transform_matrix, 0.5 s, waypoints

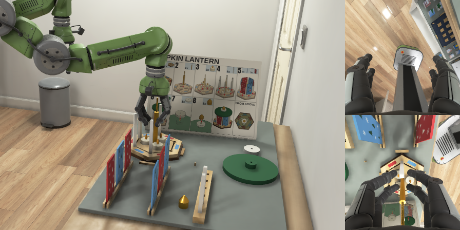R 507 -266 144, 0 0 -100, -78 63 0, 21, tips 18 -19 146, 18 18 147, -18 16 146, -18 -16 146. L 346 171 222, 0 0 -100, 20 -98 0, 126, tips 18 74 147, 18 -74 147, -18 -74 147, -18 74 147. Base. Camera -70 -1344 657, 48 79 -37, 87 -49 7
right matrix: -0.630 -0.777 -0.003 0.507 -0.777 0.630 0.000 -0.266 0.001 0.002 -1.000 0.144; gripper: 0.021; thumb: 0.018 -0.019 0.146; index: 0.018 0.018 0.147; middle: -0.018 0.016 0.146; ring: -0.018 -0.016 0.146
left matrix: 0.980 0.199 0.000 0.346 0.199 -0.980 0.000 0.171 0.000 0.000 -1.000 0.222; gripper: 0.126; thumb: 0.018 0.074 0.147; index: 0.018 -0.074 0.147; middle: -0.018 -0.074 0.147; ring: -0.018 0.074 0.147
base: 0.000 0.000 0.000

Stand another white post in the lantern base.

right matrix: -0.630 -0.777 -0.002 0.507 -0.777 0.630 0.000 -0.265 0.001 0.002 -1.000 0.159; gripper: 0.022; index: 0.018 0.019 0.147; middle: -0.018 0.018 0.147; ring: -0.018 -0.018 0.146
left matrix: 0.980 0.199 0.000 0.345 0.199 -0.980 0.001 0.171 0.000 0.000 -1.000 0.221
